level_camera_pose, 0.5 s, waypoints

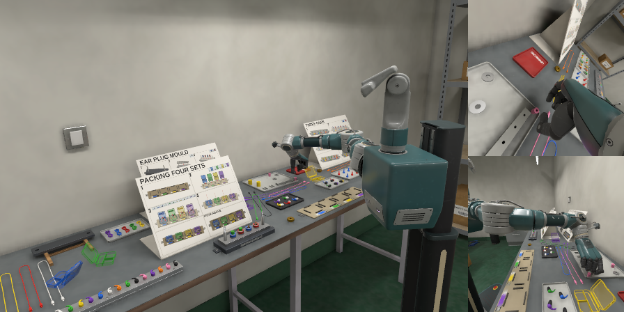R 316 620 1776, -1 100 0, 68 1 73, 14, tips 17 27 107, 18 67 108, 6 44 74, -10 40 66, -21 39 59. Base. Camera 668, -1 27 96, 100 5 0
R579655694499600500568501573014t500500500i500500500m500500500r500500500l500500500 B500500500

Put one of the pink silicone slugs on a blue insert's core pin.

R578665694499600500568501573013m499500500
